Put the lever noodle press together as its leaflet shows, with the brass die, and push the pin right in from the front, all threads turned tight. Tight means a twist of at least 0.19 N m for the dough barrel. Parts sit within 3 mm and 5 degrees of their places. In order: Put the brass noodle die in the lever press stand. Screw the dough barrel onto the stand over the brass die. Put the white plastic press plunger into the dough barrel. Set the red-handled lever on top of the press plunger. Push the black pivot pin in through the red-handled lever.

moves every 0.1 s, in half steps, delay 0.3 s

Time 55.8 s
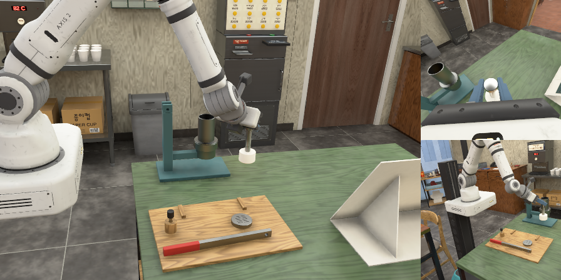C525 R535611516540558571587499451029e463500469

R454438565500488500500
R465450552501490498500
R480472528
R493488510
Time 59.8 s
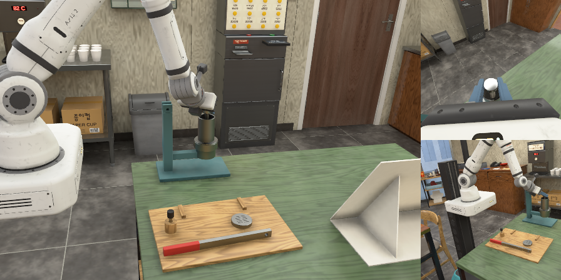C525 R506618559530558576593499463029e455500496

R500502500
hold
hold
R500502500500500500515
hold
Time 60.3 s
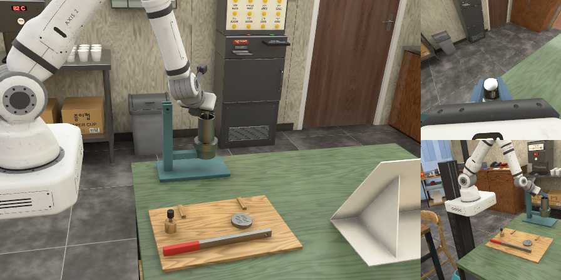C525 R506619559530558576593499463029e455500496

hold
hold
hold
hold
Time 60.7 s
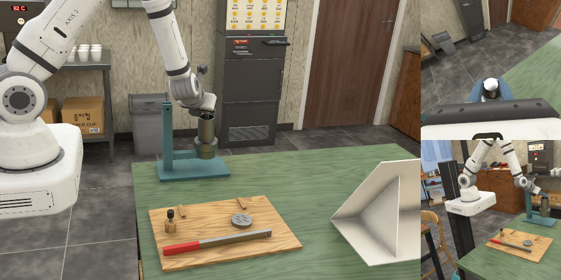C525 R506619559530558576593500464039e455500496

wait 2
R500472500
R501448494
R502448463499508502500
R505476429498516504500
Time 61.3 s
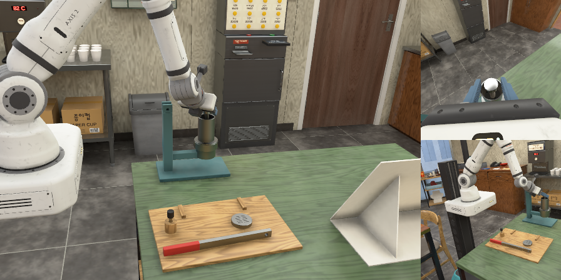C525 R506619559530558576593500464044e455500496

R509512405498522504500
R511536397496526503497
R511548392496526505500
R511550392496526505500
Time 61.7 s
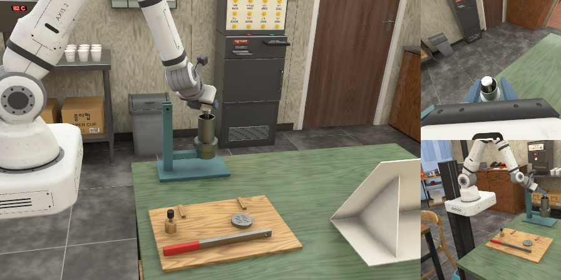C525 R506611550534559573590501457044e449494490

R510552390496528505500
R510552390495528502500
R510550390495528502500
R510550390496528505500
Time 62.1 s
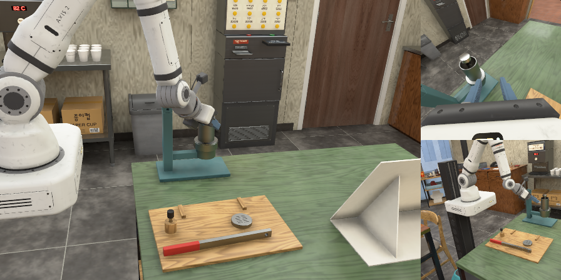C525 R509621528545561565581502441041e454496483

R510550390496528505497
R507550391496528505500
R507550391496528505500
R508550389496528505500
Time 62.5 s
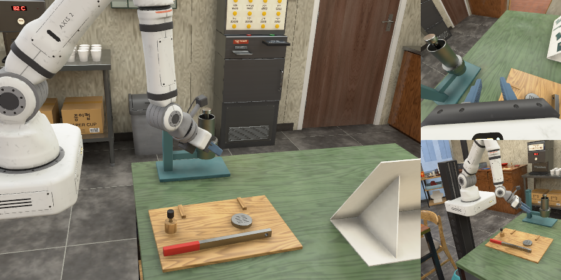C525 R511631506555564553568502427041e463501474

R508550389496528505500
R508550389496526503500
R507550391495526502500
R506548392494526504497
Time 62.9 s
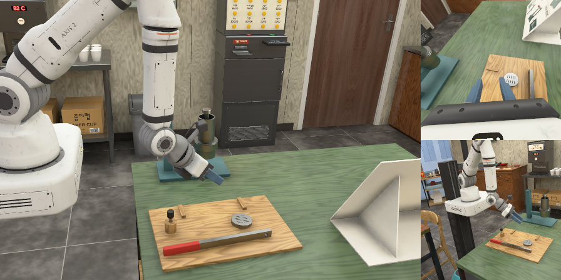C525 R512641483562568540553502415038e471508462

R507542406496524505500
R505534423496520503500
R502520454
hold
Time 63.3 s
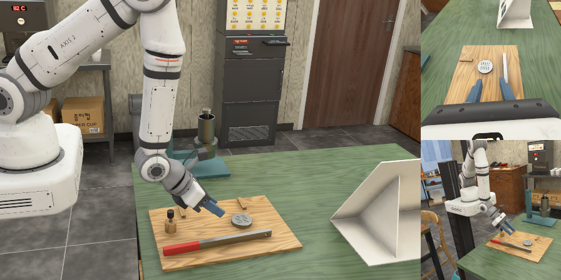C525 R514651462566570527537500407035e477516447

hold
hold
hold
hold
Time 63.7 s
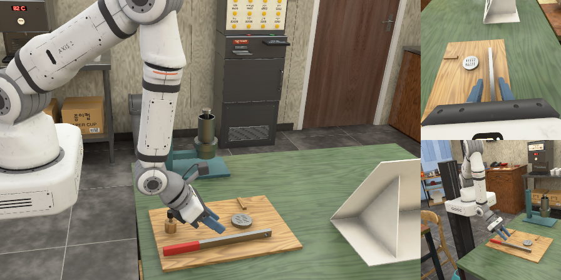C525 R514655454567571521531499405035e478521440

hold
hold
hold
R502500501
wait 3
R503516499500500500491
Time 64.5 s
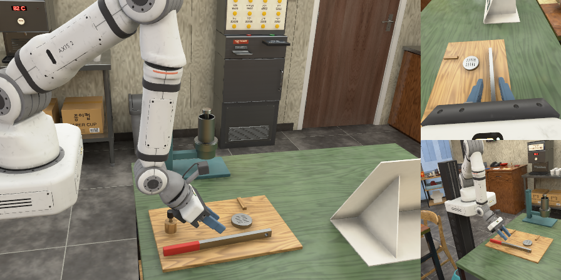C525 R514655454567571521531499405035e478520440

R507534499
R511548501500502500500
R513550501
R510542502
R508532502
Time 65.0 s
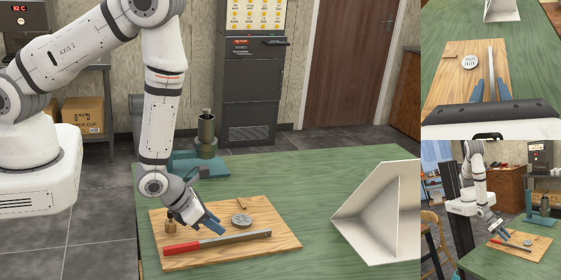C525 R515658454567571521531499405026e480524440

hold
R500506500
hold
R500500500500500500474
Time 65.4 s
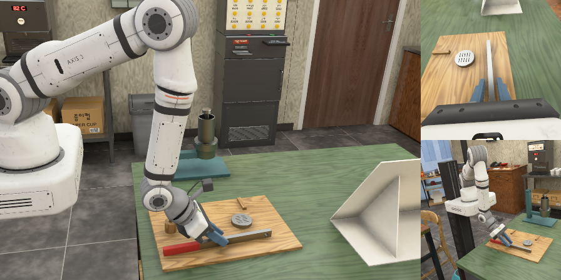C525 R517666454568571521530499405026e485532440

hold
hold
hold
hold
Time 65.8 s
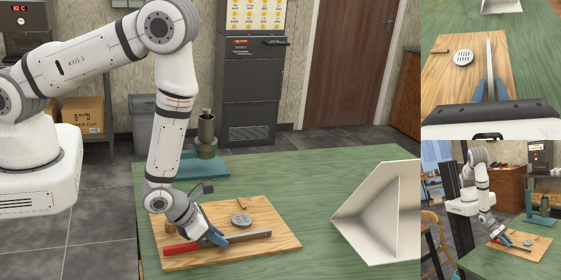C525 R517667454568571521530499405019e485533440

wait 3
R498472499
R499442502
R506410510500494500500
R509400522500488500500
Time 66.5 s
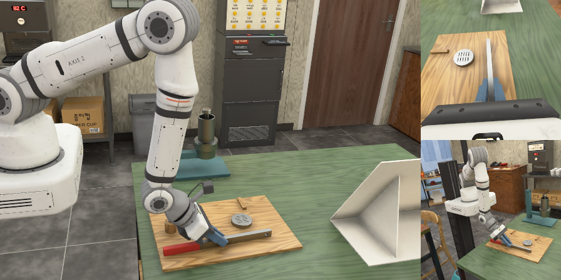C525 R517667454568571521530499405012e485533440

R522414542500476500500
R529440560501466498500
R533458571501460498500
R532462573501460498500
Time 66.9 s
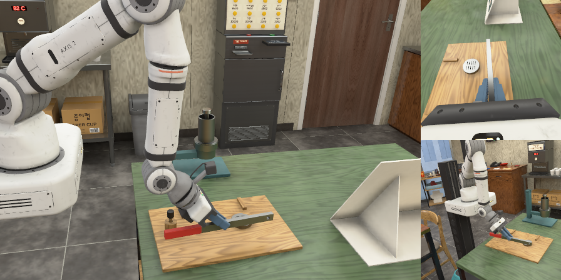C525 R518653456566571523534500406012e477518443

R528458573500462500500
R526456572501462498500
R522454570501460498500
R518452570501460498500
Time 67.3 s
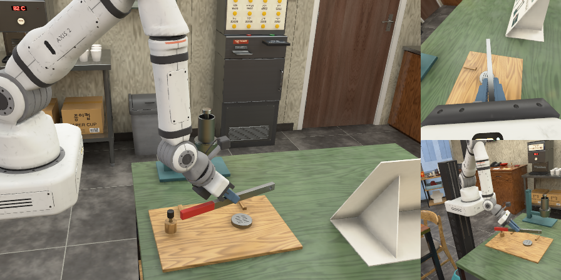C525 R524643469558571539556500417012e472510450

R514448569500460500500
R511448571500460500500
R508448568500460500500
R504448566501462498500
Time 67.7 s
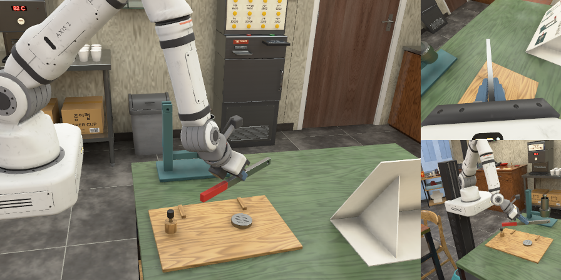C525 R529634484546571554577500436012e469506456

R502444565503462499500
R498446565503462499500
R497448563500460500500
R493448561500460500500
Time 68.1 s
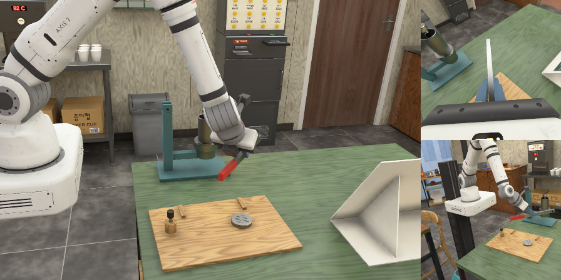C525 R531625498529571564591499459012e466503462

R492448558500462500500
R489450557503462499500
R487452556503462499500
R484454552500462500500
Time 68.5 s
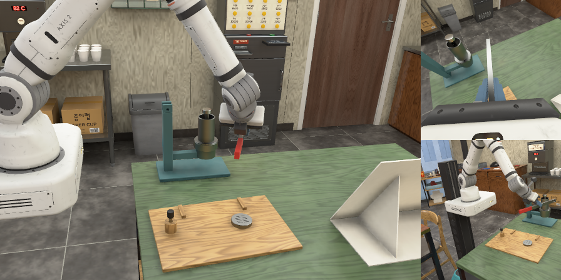C525 R530614511510571569599500486012e465501468

R483458550500462500500
R482460547500460500500
R481464544502460501500
R480466543502462501500
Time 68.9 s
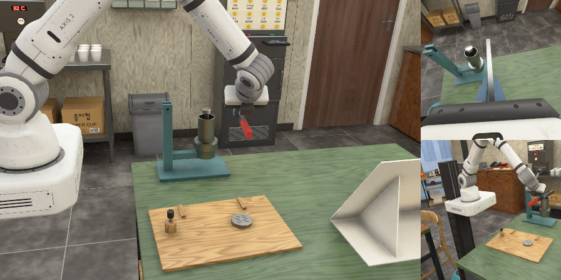C525 R527605523491571570599500513012e464501473

R478470543502462501500
R477472540500462500500
R478476538500462500500
R478480534500462500500
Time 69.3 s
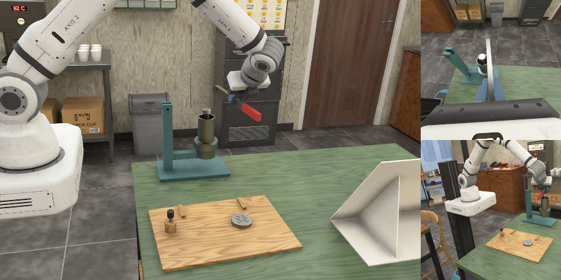C525 R524598532472571565591500540012e466504479

R478484532500462500500
R477488531502462501500
R477492529502462501500
R476496527500460500500
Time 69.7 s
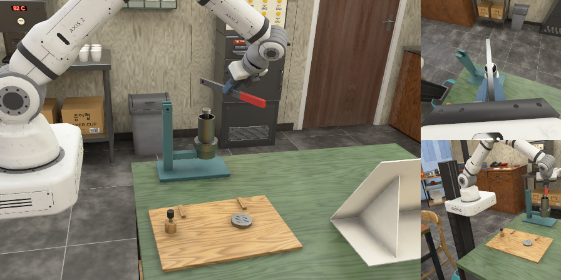C525 R519594540455571554577500564012e467507485

R477500525500460500500
R477504525500462500500
R480508524502462501500
R479510521500462500500
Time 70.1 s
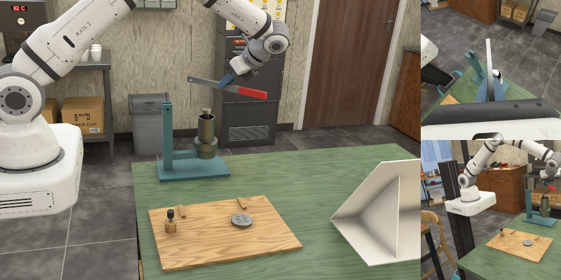C525 R514592546442571540557500582012e470512492

R481514517500462500500
R481516517500462500500
R483520517500462500500
R483520517500462500500
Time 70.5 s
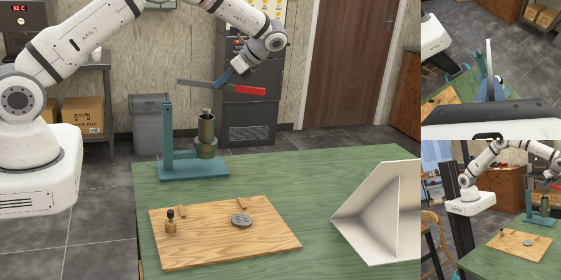C525 R510594550433571523532500595012e472518500

R483522517500460500500
R484524515500462500500
R487522514500468500500
R490516511499474502500
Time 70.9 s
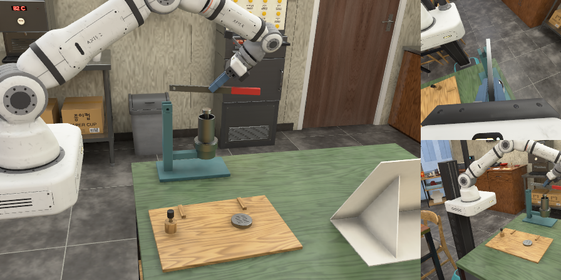C525 R507599554430571504505500600012e472525508

R495508506500484500500
hold
R498496499502500501500
hold
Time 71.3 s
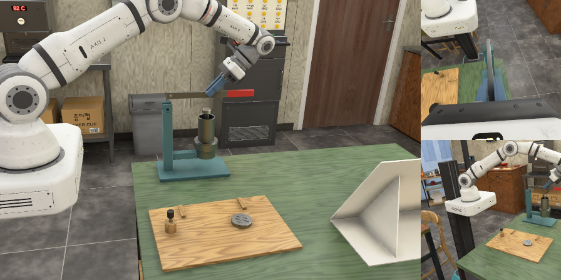C525 R504604557431571487481500598012e472531515

R501496498
R495500497
R483506494
R479512492502500501500
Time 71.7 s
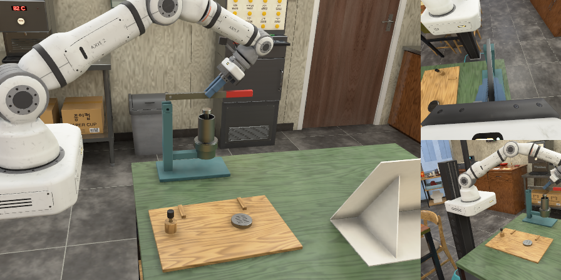C525 R504604557431571485478499598012e472532516

R486514496
R495510497
hold
hold
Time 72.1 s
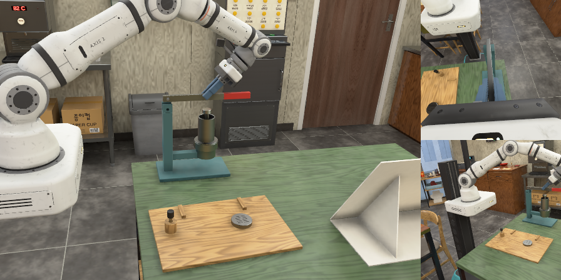C525 R501606556431571486479499598012e471530515

hold
hold
R502510501
R500522500
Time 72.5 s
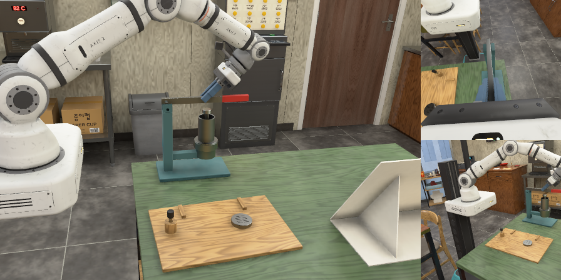C525 R501608556431571486479498598012e471530515

R501528498
R501522498
R500512500
hold
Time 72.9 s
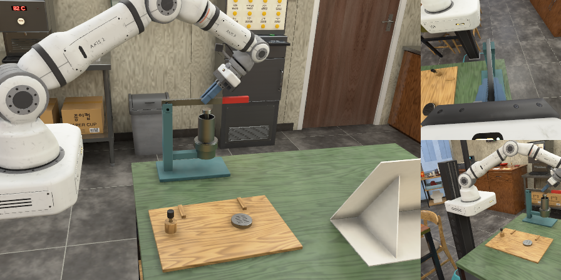C525 R501610556431571486479498598012e472531516

R500498500
hold
hold
R500500500500500500514
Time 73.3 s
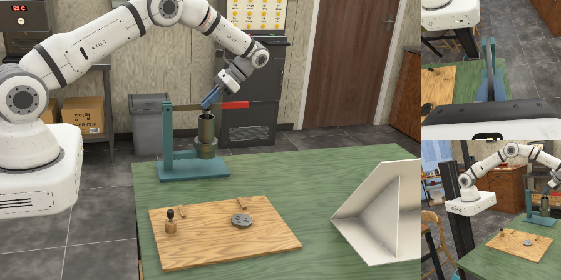C525 R501614556430570486479498598012e472533516

hold
hold
hold
R498500499
hold
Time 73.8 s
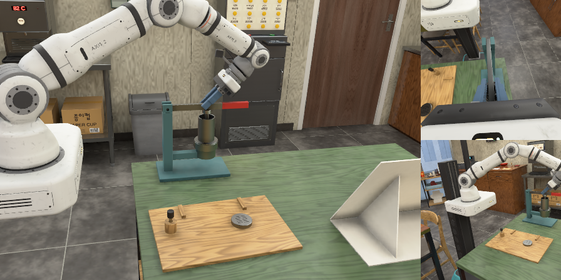C525 R501614556430570486479498598022e473533516

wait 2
R500472500
R500446496500502500500
R493438477500512500500
R487456452502522501503
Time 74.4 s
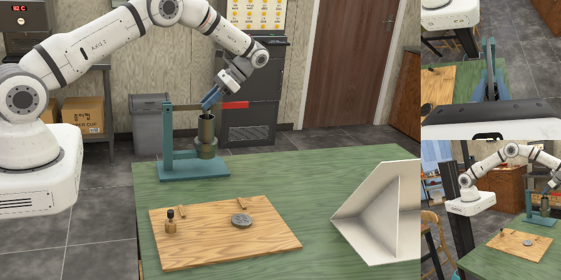C525 R501614556430570486479498598026e472533516

R483488432501530503500
R482516425501536503500
R481534423501540503500
R483534423503540504500
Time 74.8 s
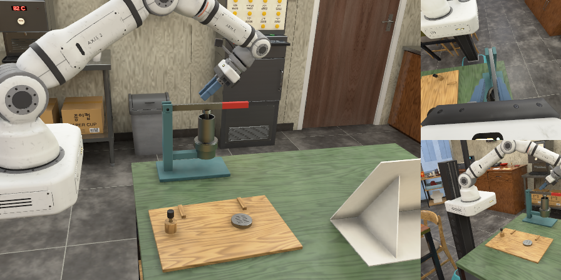C525 R500604552430570491486498599026e470524511

R483534423503540504500
R483532428501540503503
R485532429501540503500
R485532429501538503500
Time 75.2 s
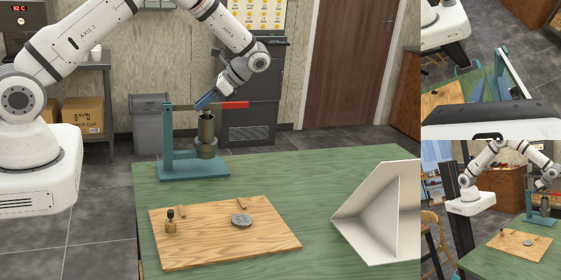C525 R496609536428569511513497599029e470515498

R487532430501538503500
R487532430501538503500
R487532430503540504500
R487532430503540504503
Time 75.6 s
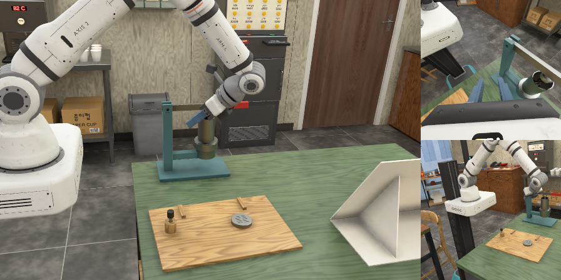C525 R493616522433567532540496592032e470510485

R488532430501540503500
R488532430501538503504
R487532428501538503500
R488532426501538503500
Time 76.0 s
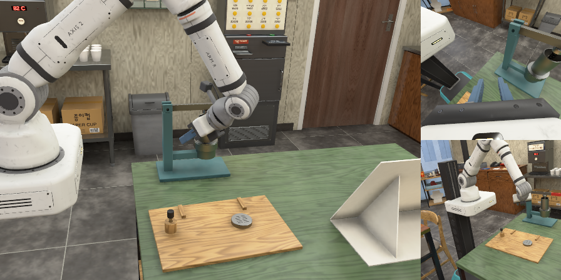C525 R490622508443565551564496577032e471508472

R489532424501540503500
R489534424501540503500
R487534423501540503500
R488534422501540503504
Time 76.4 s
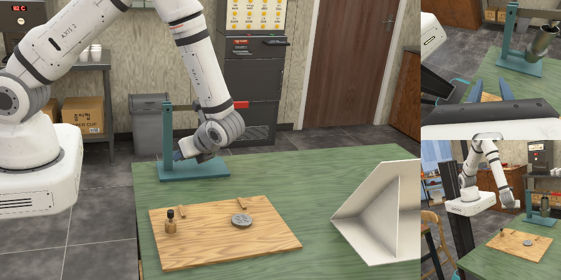C525 R488629493458563565582497556036e472509459

R487536419501538503500
R488536417501538503500
R490532427501534503500
R490526440501528503500
